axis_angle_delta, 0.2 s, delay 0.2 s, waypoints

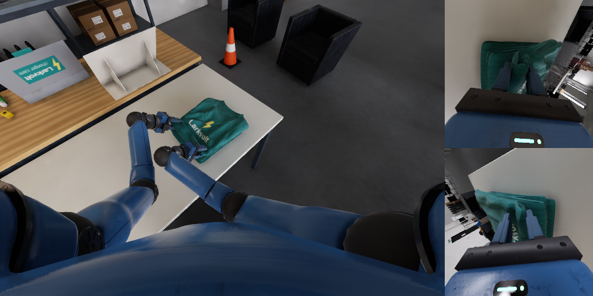R 493 101 96, 49 -51 -71, -49 51 -71, 32. L 661 248 95, 49 -51 -71, 49 -51 71, 34. Base. Head 0 60. Camera 97 0 811, 50 0 -87, 0 -100 0

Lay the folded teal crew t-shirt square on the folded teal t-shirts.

right position: -0.2 0.2 0.2; rotation: 0.75 0.66 0.00 0.1
left position: -0.2 0.2 0.2; rotation: 0.66 0.75 -0.03 0.2
base: 0.0 0.0 0.0
